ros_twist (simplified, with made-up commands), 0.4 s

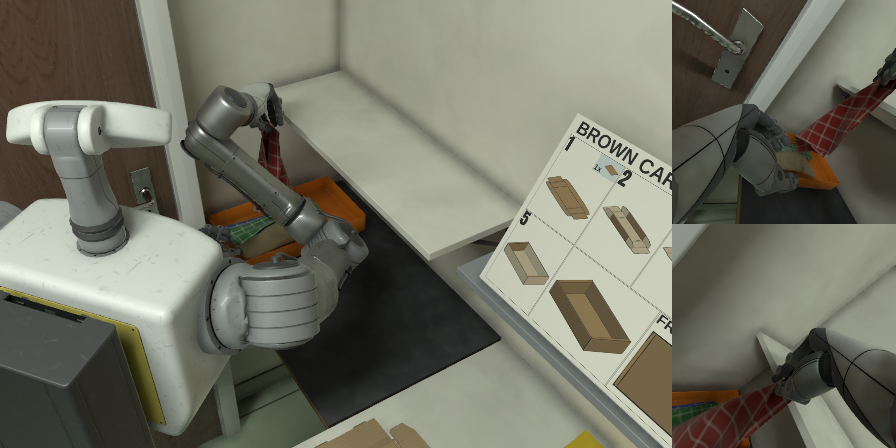R 645 39 376, 47 -14 -87, 87 19 45, 0, tips 17 40 135, 26 54 136, 6 53 136, -11 51 131. L 473 71 164, 76 -57 -31, -60 -80 0, 43, tips 14 -21 134, 25 -80 135, 6 -80 136, -11 -81 131. Base. Camera -462 -523 1108, 72 27 -64, 34 -94 -1

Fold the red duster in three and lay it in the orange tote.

right_twist: {linear: {x: -0.001, y: 0.001, z: 0.088}, angular: {x: 0.00, y: 0.00, z: 0.00}}
right_gripper: {position: 0.000}
right_thumb: {thumb_x: 0.000, thumb_y: 0.000, thumb_z: 0.000}
right_index: {index_x: 0.000, index_y: 0.000, index_z: 0.000}
right_middle: {middle_x: 0.000, middle_y: 0.000, middle_z: 0.000}
right_ring: {ring_x: 0.000, ring_y: 0.000, ring_z: 0.000}
left_twist: {linear: {x: -0.001, y: 0.002, z: 0.086}, angular: {x: 0.00, y: 0.00, z: 0.00}}
left_gripper: {position: 0.043}
left_thumb: {thumb_x: 0.000, thumb_y: 0.000, thumb_z: 0.000}
left_index: {index_x: 0.000, index_y: 0.000, index_z: 0.000}
left_middle: {middle_x: 0.000, middle_y: 0.000, middle_z: 0.000}
left_ring: {ring_x: 0.000, ring_y: 0.000, ring_z: 0.000}
cmd_vel: {linear: {x: 0.000, y: 0.000}, angular: {z: 0.000}}
